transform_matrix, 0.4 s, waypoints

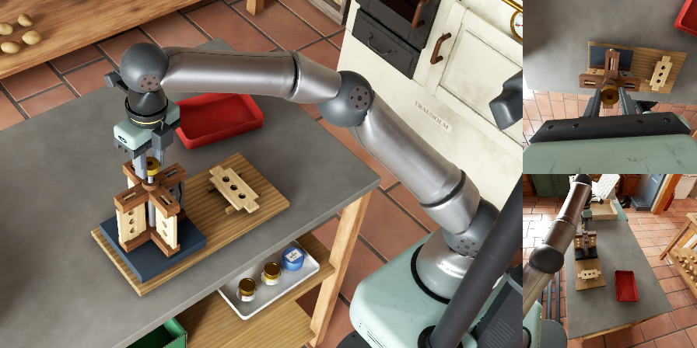R 436 484 241, -1 0 -100, 21 -98 0, 32. Base. Camera -283 911 1183, 47 -46 -75, -62 -78 9
matrix: 0.978 0.209 -0.005 0.436 0.209 -0.978 0.001 0.484 -0.005 -0.002 -1.000 0.241; gripper: 0.032
base: 0.000 0.000 0.000

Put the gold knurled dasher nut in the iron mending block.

matrix: 0.983 0.184 -0.003 0.461 0.184 -0.983 -0.007 0.434 -0.004 0.006 -1.000 0.255; gripper: 0.021
